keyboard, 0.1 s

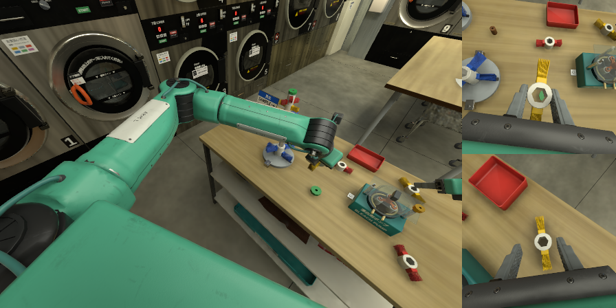R 729 567 344, -2 84 55, 100 1 3, 57. L 310 463 384, 48 82 33, 58 -1 -81, 37. Base. Camera 650, 0 75 66, 100 0 0

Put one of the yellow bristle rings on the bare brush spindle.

L> a11 r8 w21 q6 x10
